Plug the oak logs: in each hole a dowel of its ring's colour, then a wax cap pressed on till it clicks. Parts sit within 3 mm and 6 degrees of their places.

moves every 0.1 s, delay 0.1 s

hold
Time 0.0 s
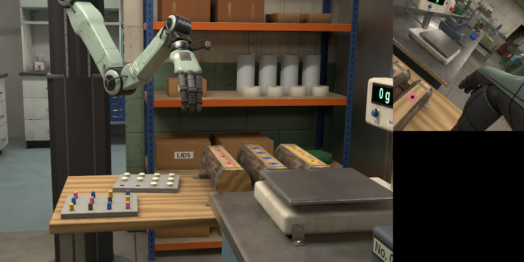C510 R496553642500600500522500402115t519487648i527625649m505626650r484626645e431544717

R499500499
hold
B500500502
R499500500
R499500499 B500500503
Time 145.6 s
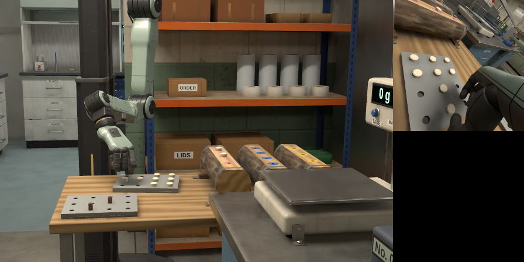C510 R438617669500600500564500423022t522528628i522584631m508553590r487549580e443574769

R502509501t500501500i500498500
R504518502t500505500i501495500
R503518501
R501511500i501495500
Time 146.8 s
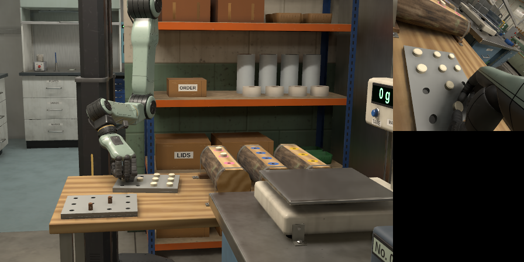C510 R439624669500600500564500423009t522535628i524573630m508553589r487549579e444574770

R500500500t500504499i500497499
R500494500m500500496r500500496
R501485500i500496499m500500496r500500497
R503471498i501496499m500500496r500500497
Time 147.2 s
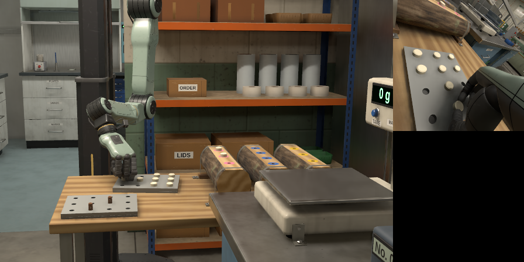C510 R439621669500600500564500423007t522536628i524573630m508552584r487549574e444574770

R508461497m500500496r500501497
R518457493
R527459490m500501497r500501498
R535465487
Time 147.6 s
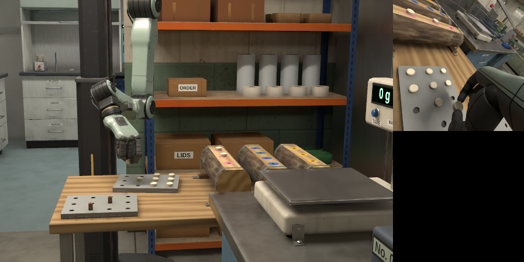C510 R446603666499600500564500423007t522536629i524573631m508553579r487550571e444574766

R542471484r500501498
R545477483500500499500
R547482483
R548486482
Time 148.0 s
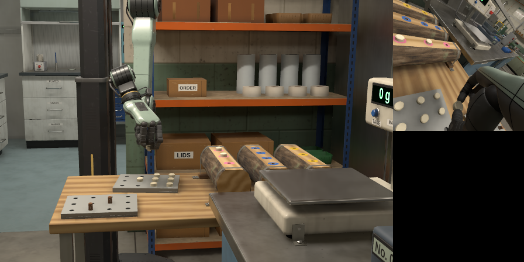C510 R466592659500600500564500423007t522536629i524573631m508553578r487551569e446572757

R549489481
R550492482
R550494482
R550496481
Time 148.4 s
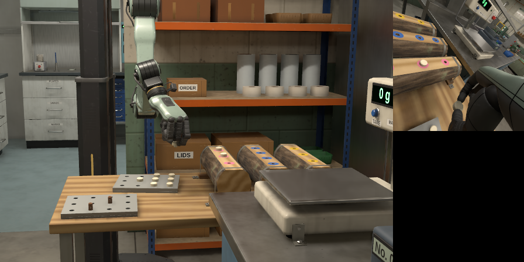C510 R488588651500600501564501423007t522536629i524573631m508553578r487551569e452569746

R550497481
R550498482
R550500481
R548505481
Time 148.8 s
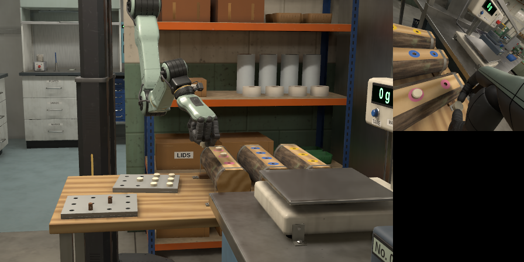C510 R511587642500600501564501423007t522536629i524573631m508553578r487551569e461564736

R544510483
R530516489
R514518494
R504512498
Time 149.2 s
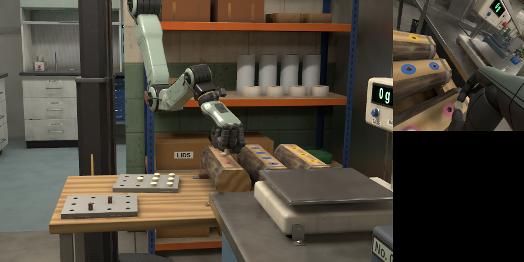C510 R525594637500600501564501423007t522536629i524573631m508553578r487551569e468561732

R500504500
hold
hold
R499504500
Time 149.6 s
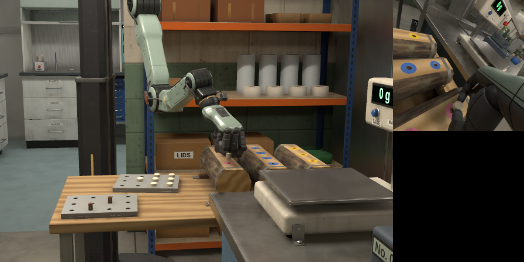C510 R525594637500600500564500423007t522536629i524573631m508553578r487551569e467561732

R499508500
R499507501
R500505500
R500504500
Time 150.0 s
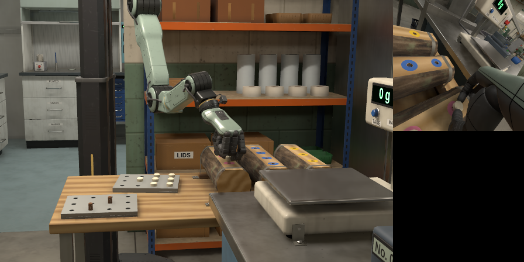C510 R525597637500600500564500423007t522536629i524573631m508553578r487551569e467562733

R500505500
R500505501t501503499i500496498
R500504501
hold
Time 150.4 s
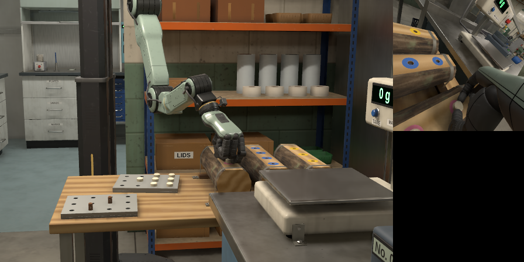C510 R525599637500600500564500423007t523536629i524573630m508553578r487551569e467562734

hold
Rt501502500i501497499
R500499500t500501500i500499500
R500498500t500499500i500501500
R500497500
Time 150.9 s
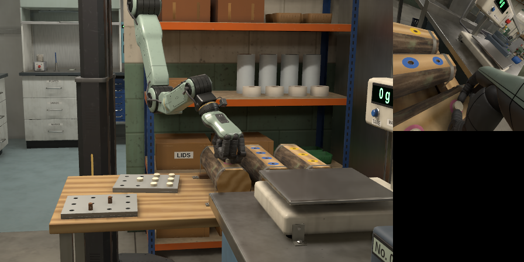C510 R525599637500600500564500423008t523536629i524573631m508553578r487551569e467562733

R500493500t500499499
R500491500t500499500i500501500
R499492499t500497500i500503500
R499495499t500497500
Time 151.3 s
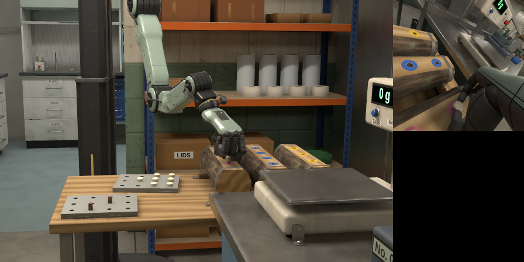C510 R525596637500600500564500423010t523534629i524575631m508553578r487551569e467562733

R500498499t500499500i499503500m500500503r500499503
Rt499501500m500499507r500499506
Rt500502500m500500507r500498507
Ri500501500m500500507r500499506
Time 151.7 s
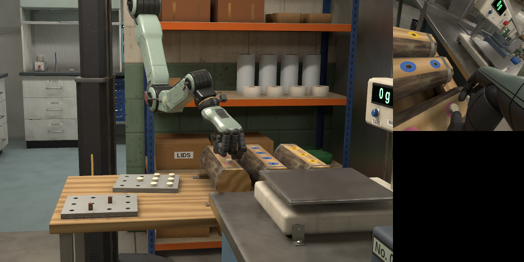C510 R525595637500600500564500423013t522533629i523578631m508552583r487550573e467561732

Rt500502500i500498500m500500505r500499505
Rt500505500i501495500
hold
Ri501495500
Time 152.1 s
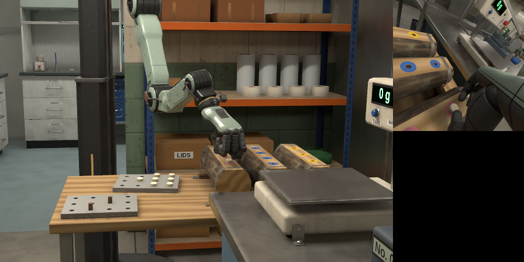C510 R525595637500600500564500423008t522536629i524575631m508552589r487548579e467561732

Rt500502500i501495500
Ri500495500
Rt500502500i500496500
Rt500503500
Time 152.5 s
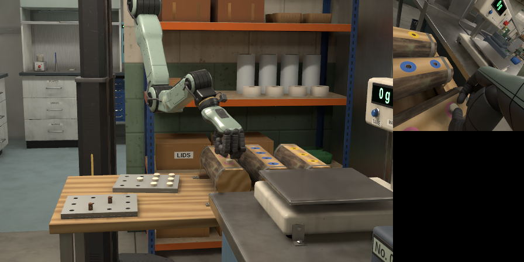C510 R525595637500600500564500423002t523539629i524569631m508552589r487548579e467561732

Rt500504500
Rt500505500
Rt500501499i500498499
Rt500502498i501496498m500500497r500500497
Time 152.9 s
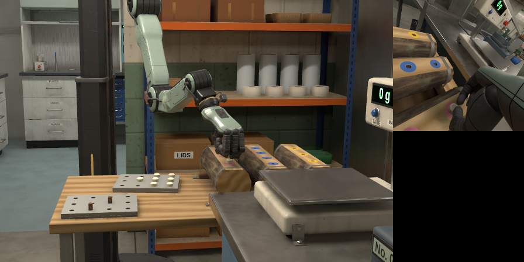C510 R525595637500600500564500423000t523544629i525567631m508552589r487548579e467561732

Rt499500500i500500499m499500500r499500500
R500501501t500501501i500502501r500500501
Rt500501501m500500502
R500501500
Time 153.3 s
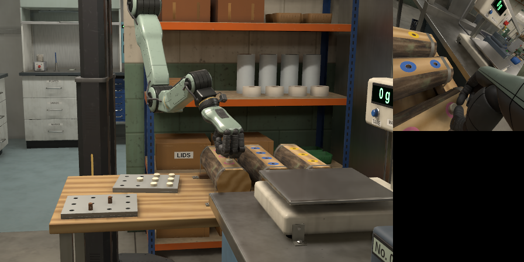C510 R525596637500600500564500423000t522545629i525567630m508552589r487548579e467562733

R500502500
R500507500
R500512500
R500515501
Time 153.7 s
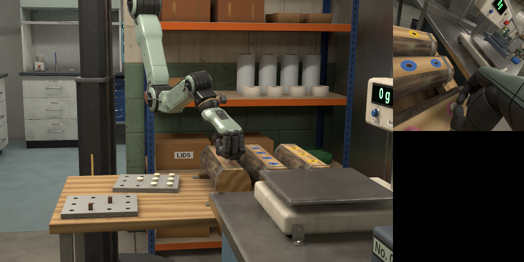C510 R525597636501600499564499423000t522546628i525567630m508552590r487548580e467562733

R499518501
R499518501t500499501
Rt500501501i499499501m500500498r500500499
Rt501502501i500499501m500499496r500500496
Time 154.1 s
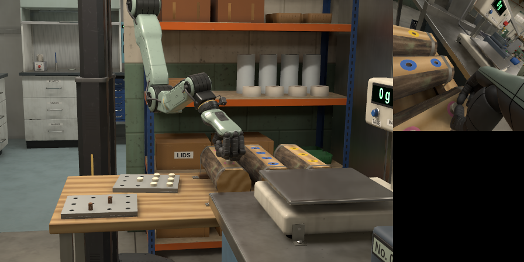C510 R525598636502600499564498423000t522545626i525566628m508552590r487548580e467562733

Ri500499501
R499514502m500500497
R499504502t500496502i499504502m500500499r499500500
R499493502t500488504i498513503m500501502r500500502
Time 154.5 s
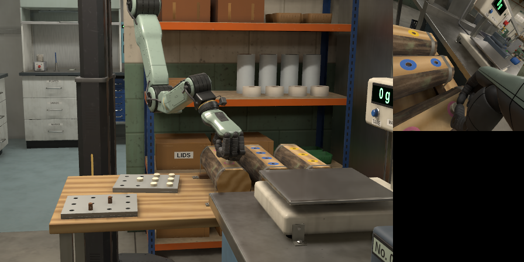C510 R525598636501600499564499423000t523548626i525565628m508552585r487548576e467562733

R499483502t500482504i497518503m500500503r500500504
R495476504t500485503i498514501
R480479515t500491501m500500502
R466485525500499500500t500497499
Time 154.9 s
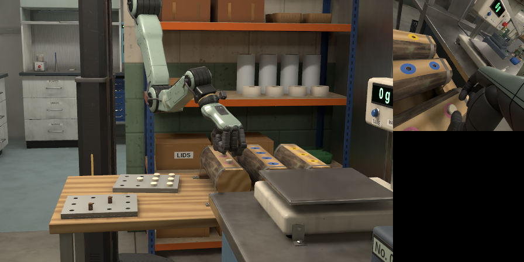C510 R523590638501600500564499423019t522530630i523583631m508552588r487548580e466563734

R459493530
R456498532501498501500
R456503533501498501500t500500499
R456505533501498500500
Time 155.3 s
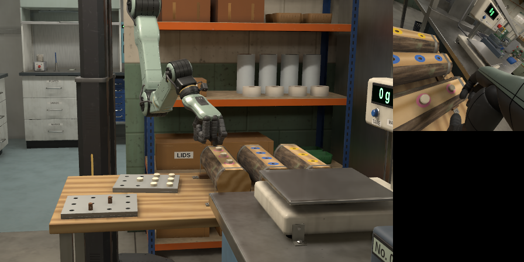C510 R505587652500600499565499424021t522528629i522584630m508552589r487548580e456569747

R456507533501498500500
R456509532501498501500
R456514532501498501500
R458518531501498501500
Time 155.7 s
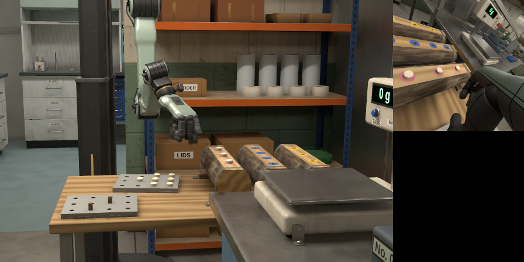C510 R485591666501600499567499426021t522528628i522584630m508552589r487548580e448573763

R461524529501498501500
R464530527
R471538522501499501500
R479542516501498501500
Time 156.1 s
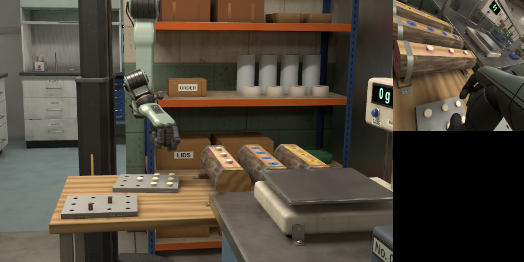C510 R469602678500600499569499427021t522528628i522584630m508552589r487548580e447574780

R488537509
R495527504
R498514501
hold
